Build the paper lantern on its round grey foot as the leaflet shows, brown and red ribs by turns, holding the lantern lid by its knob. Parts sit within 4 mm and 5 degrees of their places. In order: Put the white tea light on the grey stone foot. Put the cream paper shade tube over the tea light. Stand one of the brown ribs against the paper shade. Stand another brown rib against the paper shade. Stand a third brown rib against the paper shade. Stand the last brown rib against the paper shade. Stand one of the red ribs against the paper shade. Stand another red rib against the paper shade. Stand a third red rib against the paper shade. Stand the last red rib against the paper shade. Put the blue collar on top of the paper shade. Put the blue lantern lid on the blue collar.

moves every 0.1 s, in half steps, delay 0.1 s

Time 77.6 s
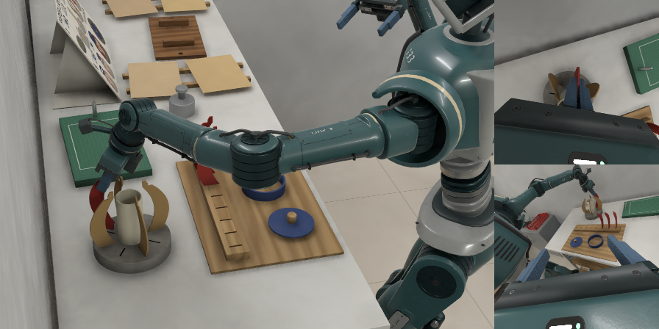C534 R571700689441534427428518567110e640746715 L429747588458590512525499597003e509689534

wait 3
L502504499
L504508498498500501500
L502510499
L501510502
L501510502
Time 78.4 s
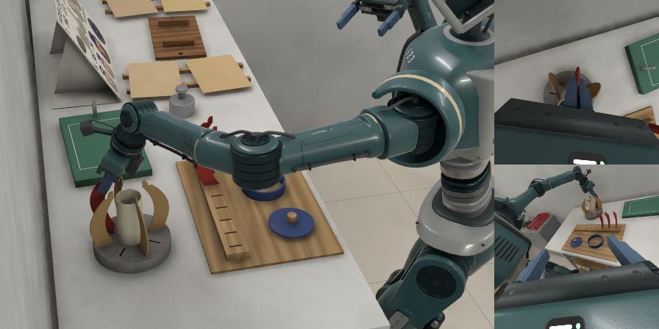C534 R571700689441534427428518567110e640746715 L429748588458590511525500597003e509690534

L500510500
L500510500
L500510500
L500510500
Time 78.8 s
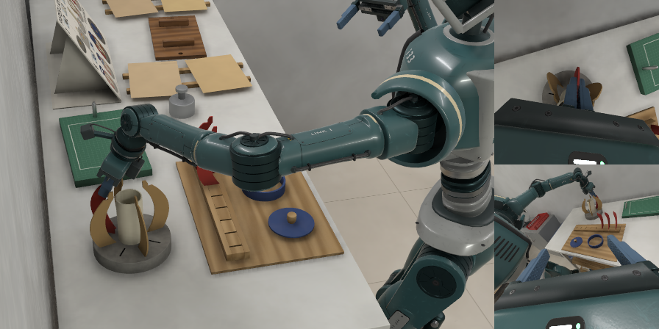C534 R571700689441534427428518567110e640746715 L429750588458590511525500597003e509691534

L500510500
L500510500
L500510500
L500508500
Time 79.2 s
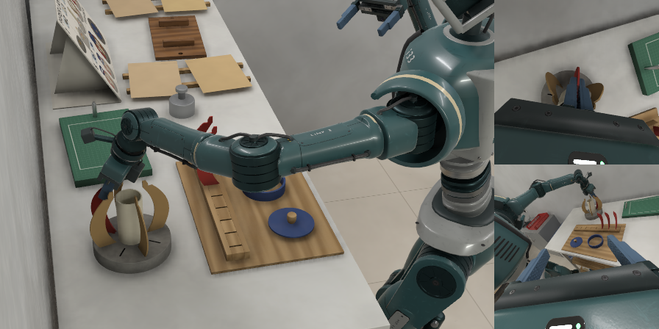C534 R571700689441534427428518567110e640746715 L429753588458590511525500597003e509691534

L499506498
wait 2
L500502500
hold
L500502500500500500511
